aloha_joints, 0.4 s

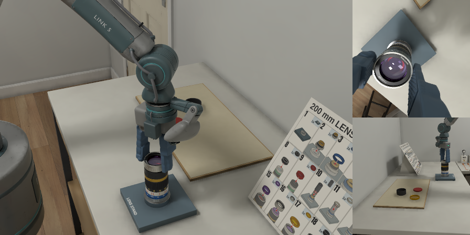R joints 36 26 107 -1 44 112, 453 -314 142, 3 -3 -100, 54 -84 5, 55. Torso joints 163. Base. Camera 172 -1038 757, 33 78 -53, 92 -40 0
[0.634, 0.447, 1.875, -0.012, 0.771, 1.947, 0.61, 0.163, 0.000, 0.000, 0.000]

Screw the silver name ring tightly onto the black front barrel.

[0.649, 0.434, 1.895, -0.060, 0.803, 2.799, 0.47, 0.163, 0.000, 0.000, 0.000]
